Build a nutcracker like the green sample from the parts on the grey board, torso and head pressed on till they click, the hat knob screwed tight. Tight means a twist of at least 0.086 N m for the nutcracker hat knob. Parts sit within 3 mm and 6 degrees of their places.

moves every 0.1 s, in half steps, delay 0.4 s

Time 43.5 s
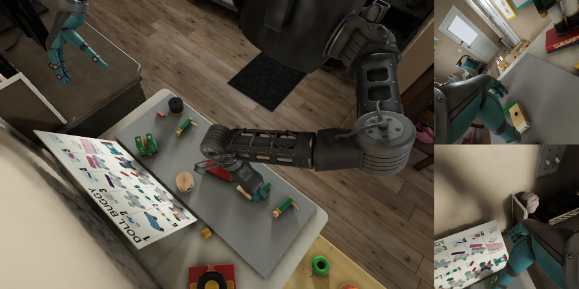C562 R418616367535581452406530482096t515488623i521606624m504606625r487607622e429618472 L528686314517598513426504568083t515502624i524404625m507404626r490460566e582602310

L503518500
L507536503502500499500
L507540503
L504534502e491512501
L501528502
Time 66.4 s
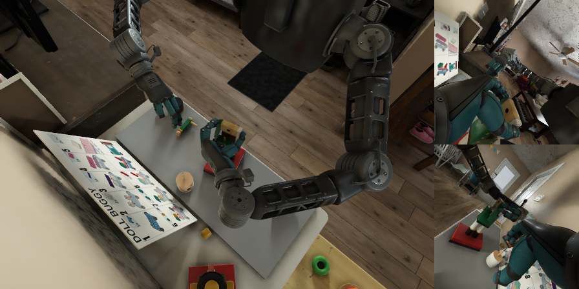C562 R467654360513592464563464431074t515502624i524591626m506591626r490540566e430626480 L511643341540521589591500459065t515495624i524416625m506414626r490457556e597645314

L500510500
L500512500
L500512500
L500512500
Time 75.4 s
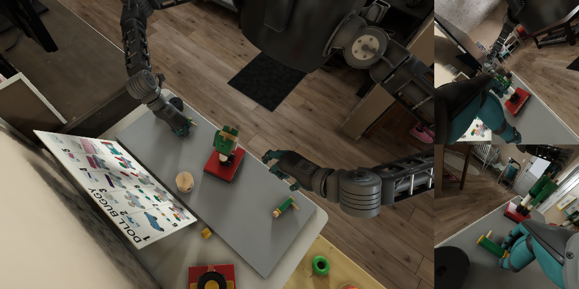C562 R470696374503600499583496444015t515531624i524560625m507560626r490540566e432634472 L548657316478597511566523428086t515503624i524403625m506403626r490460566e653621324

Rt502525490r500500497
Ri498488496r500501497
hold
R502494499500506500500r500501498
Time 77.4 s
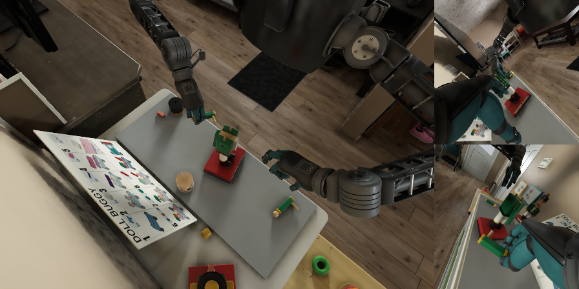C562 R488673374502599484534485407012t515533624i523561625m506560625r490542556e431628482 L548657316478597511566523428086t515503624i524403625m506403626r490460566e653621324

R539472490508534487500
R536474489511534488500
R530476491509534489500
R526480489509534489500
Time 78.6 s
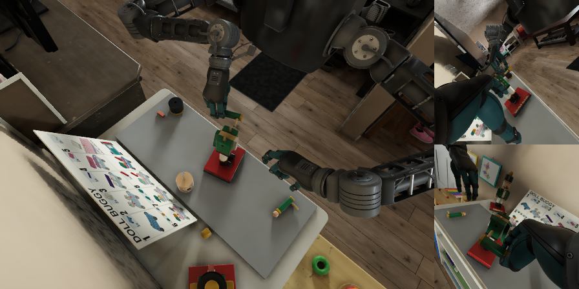C562 R508658368513599490462496408012t515533624i523561625m506560625r490542556e436634446 L548657316478597511566523428086t515503624i524403625m506403626r490460566e653621324

R499500498500502500500
R500500500
Rt501524491i498487495r500501500
hold
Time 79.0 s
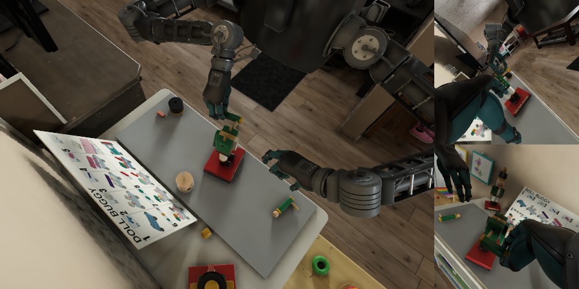C562 R508658367514598490454497411012t515533624i523561625m506560625r490542556e437633442 L548656316478597511566523428086t515503624i524403625m506403626r490460566e653621324

hold
R500500500497498500500
R498500497496496501500
R497502495496496501500
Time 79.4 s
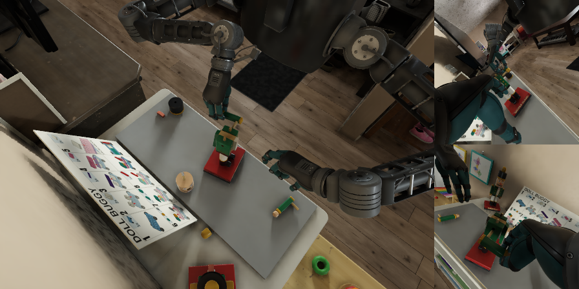C562 R508658367514599490454497411012t515533624i523560625m506560625r490543556e437633441 L548657316478597511566523428086t515503624i524403625m506403626r490460566e653621324

R497502495494494499500
R495500493
R494498492
R496500491
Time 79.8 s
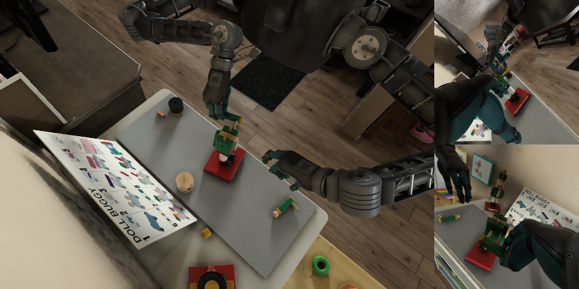C562 R508658366514598488456495411012t515533624i523560625m506560625r490543556e437633442 L548657316478597511566523428086t515503624i524403625m506403626r490460566e653621324

R496500491
R496500491
R495500489499500498500
R495500489498500497500
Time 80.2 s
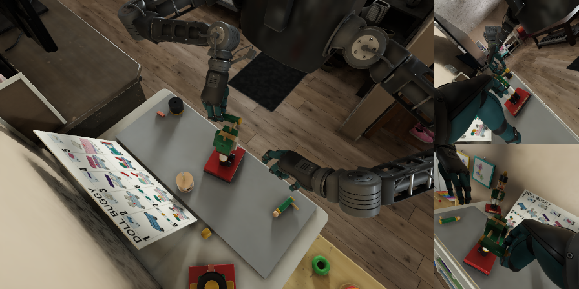C562 R506658365514598486457494410012t515533624i523560625m506560625r490543556e436634444 L548657316478597511566523428086t515503624i524403625m506403626r490460566e653621324

R503498500500500500500
Rt505525490i499490496
hold
hold
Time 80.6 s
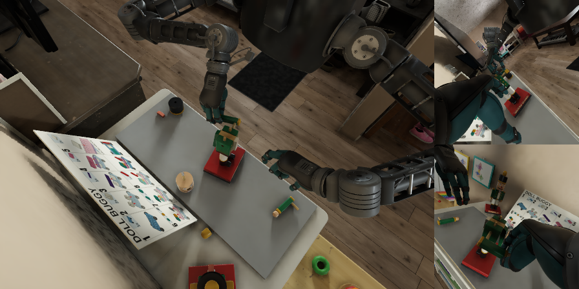C562 R505658363515598486457494410012t513532624i523559625m506560625r490543556e436634444 L547657316478597511566523428086t515503624i524403625m506403626r490460566e653621324

hold
hold
hold
R501498502
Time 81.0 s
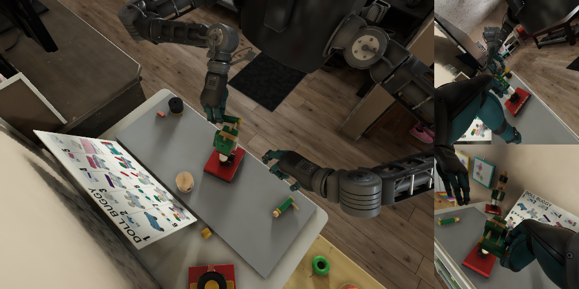C562 R506658363515598486458494410012t514532624i524559625m506560625r490543556e436634444 L548657316478597511566523428086t515503624i524403625m506403626r490460566e653621324

R501498504500502500500
R505498507504510499500t505525491
R507500507507518500500
R504500502507514500500
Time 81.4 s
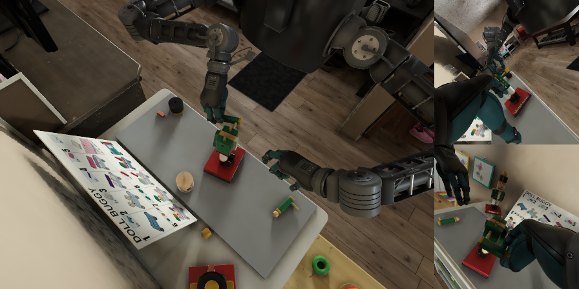C562 R506658363515598486458494410012t514532624i524559625m506560625r490543556e436634444 L548657316478597511566523428086t515503624i524403625m506403626r490460566e653621324

hold
R496500498500502500500
R497500495
R496500491
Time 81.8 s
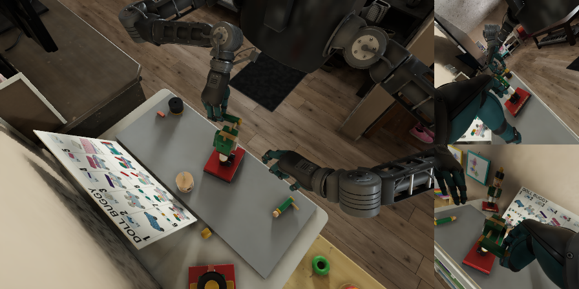C562 R507658365514598488450497413012t515532624i524559625m506560625r490543556e437634441 L548657316478597511566523428086t515503624i524403625m506403626r490460566e653621324

R496500491
R494500492
R494500492499500498500
R496502491498500494500
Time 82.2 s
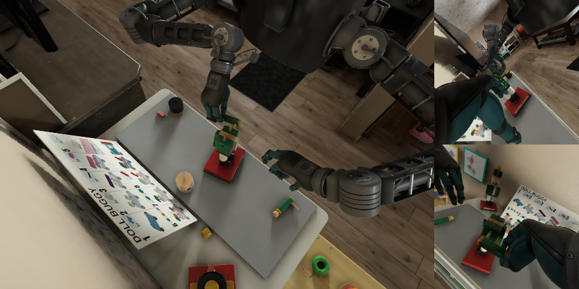C562 R506658364514598489449497414012t515532624i524559625m506560625r490543556e438634440 L548657316478597511566523428086t515503624i524403625m506403626r490460566e653621324

R494504492497500492500
R494504492495500493500
R494504492495500493500t504526490i497488495m500488495
R494504492496500491500
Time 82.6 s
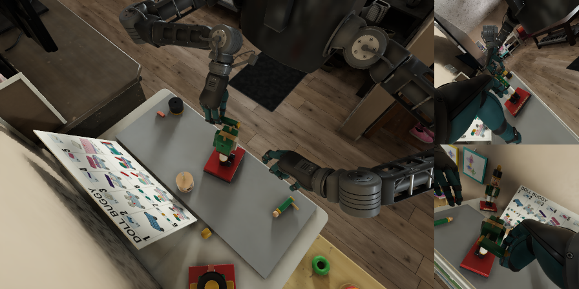C562 R505658362515598488449497414012t515532624i524559625m506560625r490543556e438634440 L548657316478597511566523428086t515503624i524403625m506403626r490460566e653621324

R494504492496500491500
R494504492495500493500
R496504491495500493500
hold
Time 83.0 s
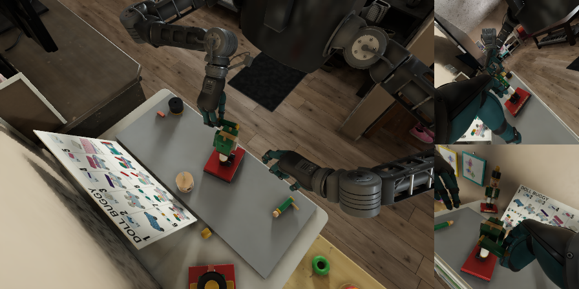C562 R505659360520597486449498414012t515532624i523559625m507560626r490543556e437636443 L548657316478597511566523428086t515503624i524403625m506403626r490460566e653621324

hold
R499500498
hold
Rt504521493i499491497m498490496
